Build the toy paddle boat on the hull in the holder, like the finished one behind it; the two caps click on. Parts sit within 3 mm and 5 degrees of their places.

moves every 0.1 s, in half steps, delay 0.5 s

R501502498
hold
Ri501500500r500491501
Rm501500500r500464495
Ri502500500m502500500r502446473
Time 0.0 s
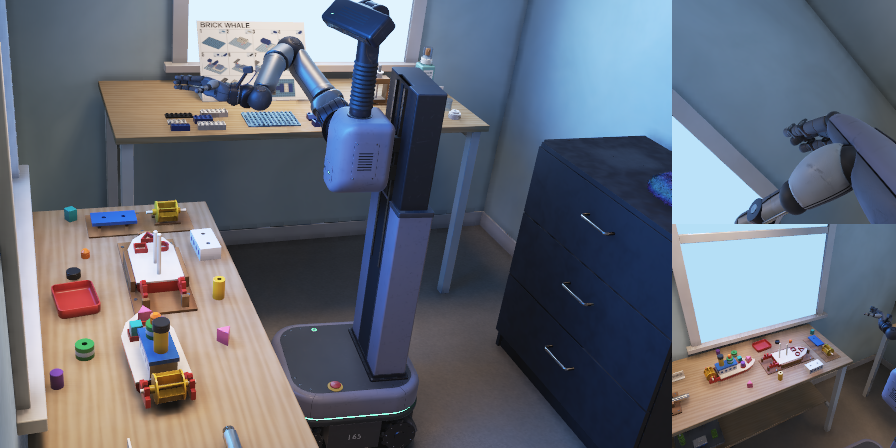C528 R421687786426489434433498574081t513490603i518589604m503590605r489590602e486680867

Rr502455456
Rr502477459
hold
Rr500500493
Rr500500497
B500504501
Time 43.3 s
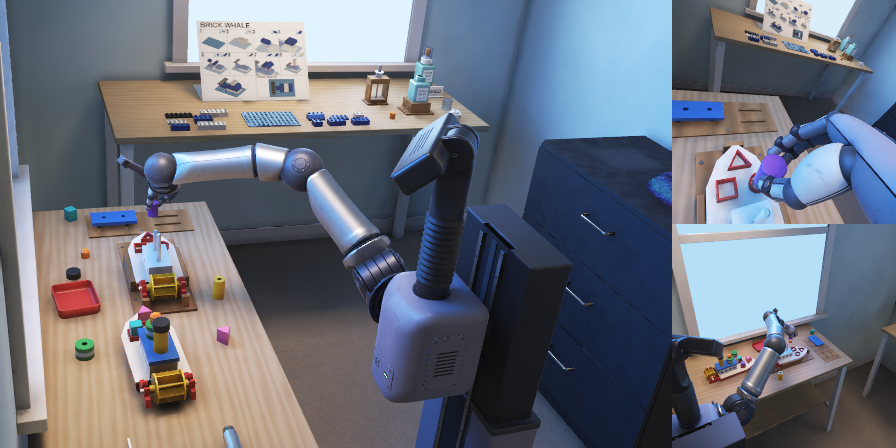C528 R420721675460589522543497590018t513523604i521552606m505554605r491536546e503676637

R501568504
R502564499
R501558498
R501544498
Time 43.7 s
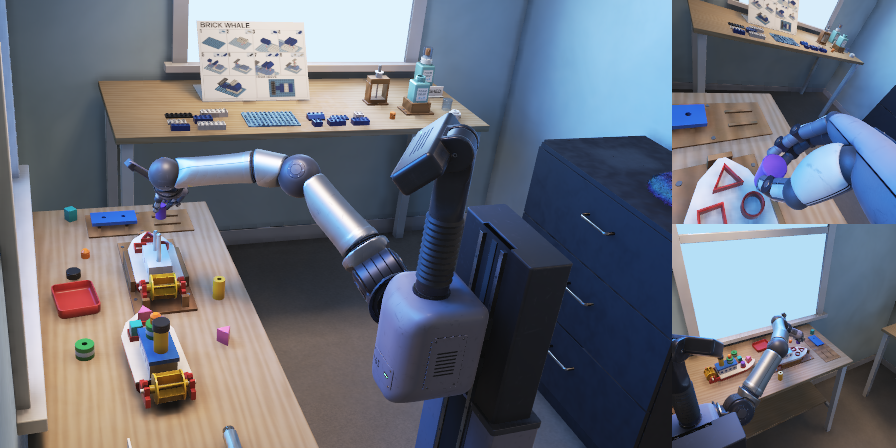C528 R422729684461589525549497587018t513523604i521552606m505554605r491536546e502681640

R501526498
hold
hold
hold
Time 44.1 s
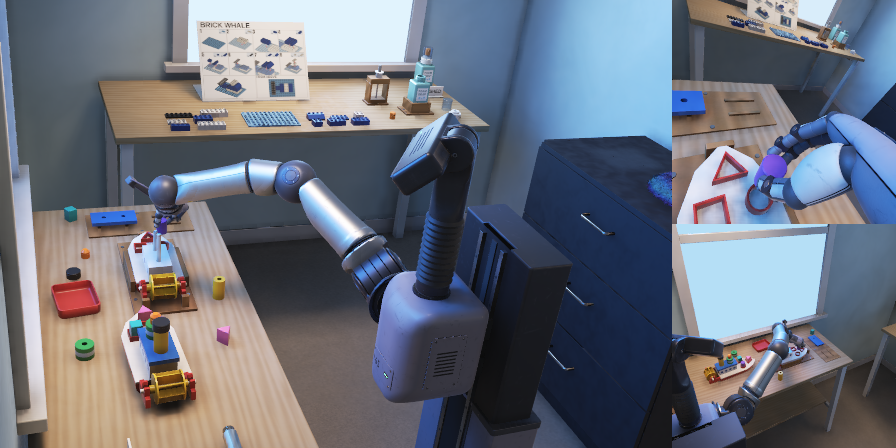C528 R422740685461589526550496587018t513523604i521552606m505554605r491536546e500685641

hold
hold
hold
hold
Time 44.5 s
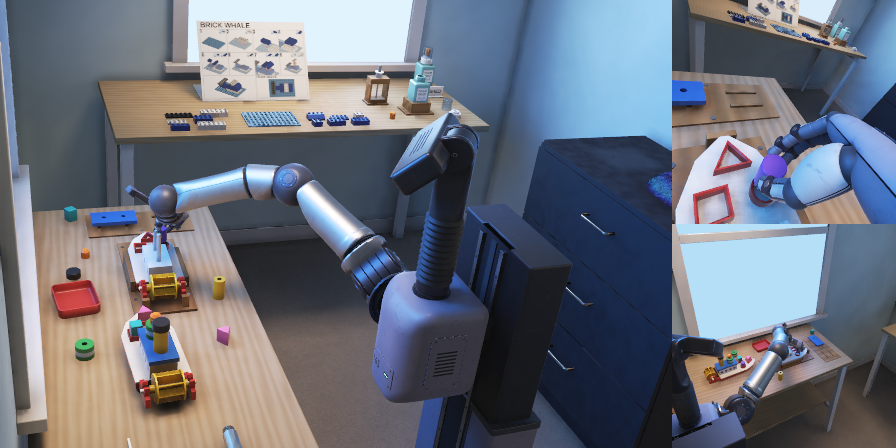C528 R422744685461589526550497587018t513523604i521552606m505554605r491536546e499686641

R499500498
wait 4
R505502496494500502500
R507506496493502504500
R507510496493502504500
R503512497
R501512498498500501500
R502512499
R502510499
R502508499
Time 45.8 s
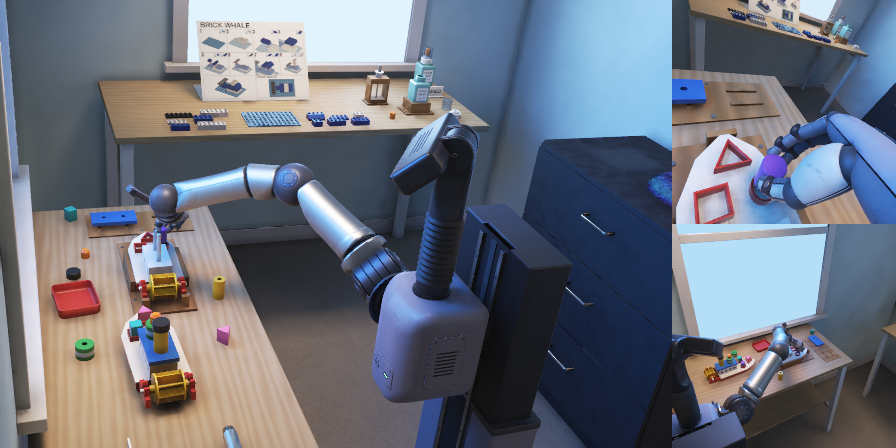C528 R422744685461589524550499587018t513523604i521552606m505554605r491536546e500686642

R501508498t503515496i498491497
R501508498
R501512498
R499514498m500495498
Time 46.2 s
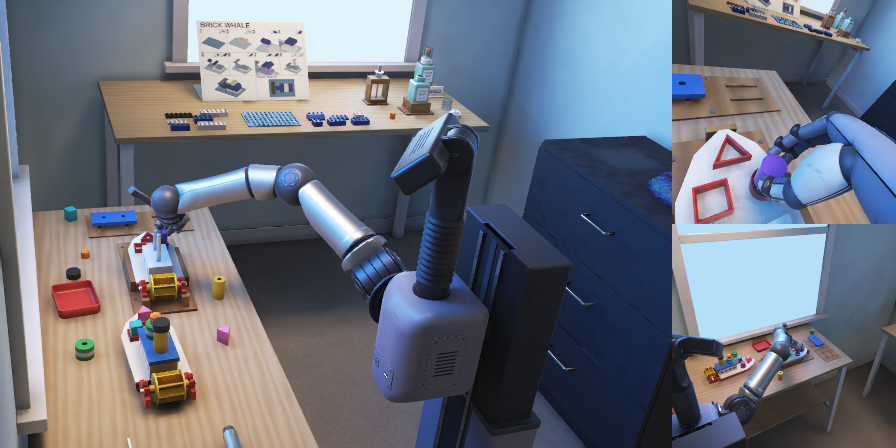C528 R423746685460589523551501586018t513523604i521552606m505554605r491536546e500687642

R499512498t501507498i499496498m500498499
Rt499500500i500501500m500501500
Rt500498500i500502500m500502500
Rt500497500i500503500m500503500
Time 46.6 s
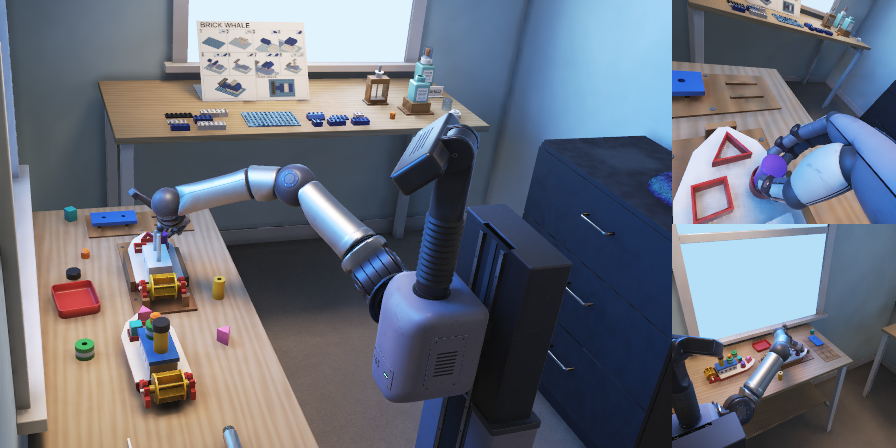C528 R423747685460589522551501586018t514522604i520552606m505554605r491536546e500687643

Rt500496500i500503500m500504500
Rt500494500i500509500m500506500r500499502
Rt499497500i500507500r500498505
Rr500498506
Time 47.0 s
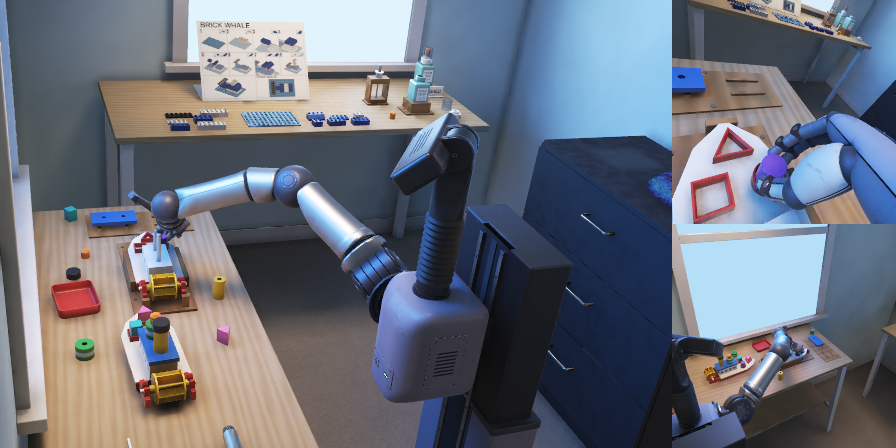C528 R423749685460589522550501586019t514522604i520553606m505554605r491536546e499688642

Rr500498506
Rr500499504
Rr500500503
hold
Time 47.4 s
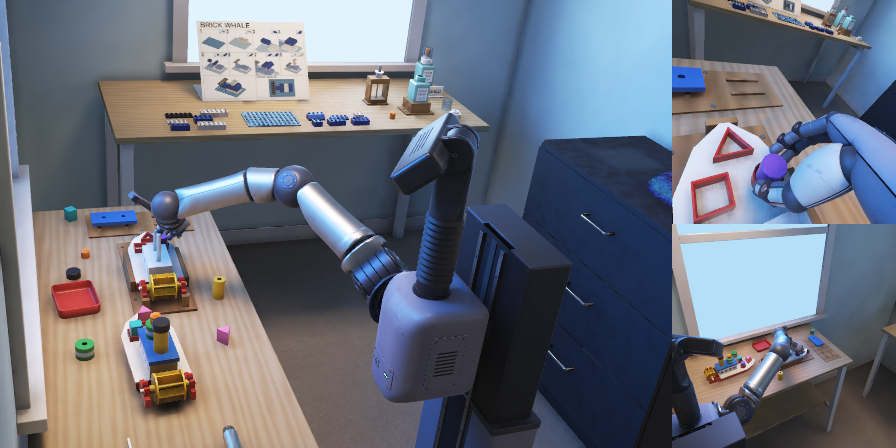C528 R423749685460589522550501586030t513517605i520559606m505560605r492536547e499688642

R502500499
hold
hold
hold
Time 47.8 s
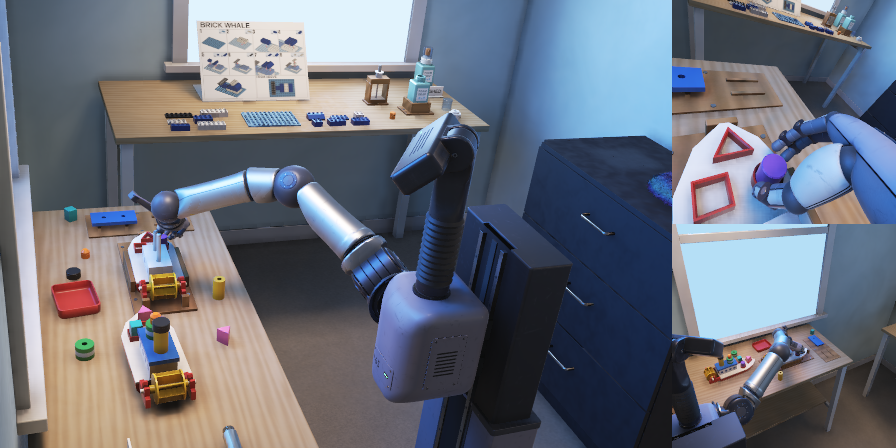C528 R423749685460589522550501586033t513516605i520562606m505562605r492534554e499688642

R497476490
R490450482
R478422461
R466410441t500498500i500502500m500503500
R450416417499500498500
R439434401
R434470388
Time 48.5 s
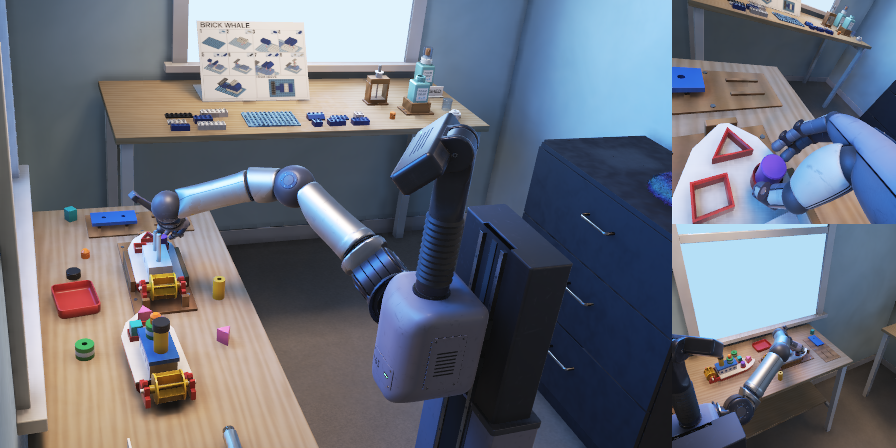C528 R423749685460589522551501586033t513516605i520562606m505562605r492534555e500688642

R430502383499498498500
R434524388
R441534399499498498500
R458540427
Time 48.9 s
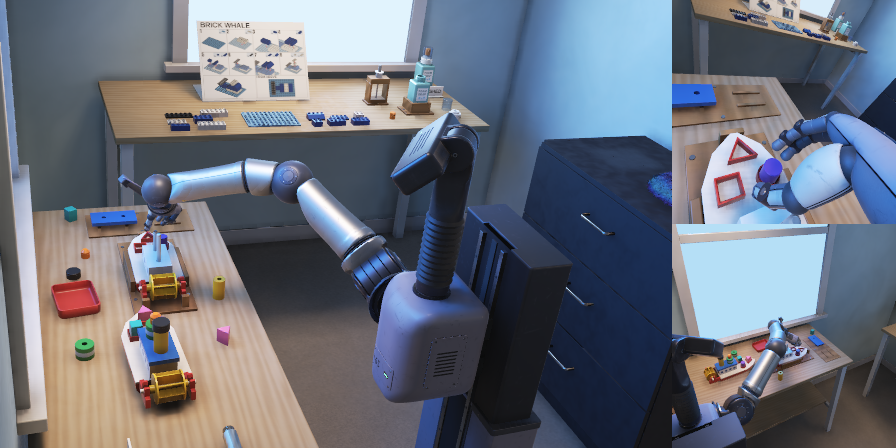C528 R418735677460589522551501586036t513515605i520564606m505564605r492534555e497683637

R476542455
R490532480
hold
hold
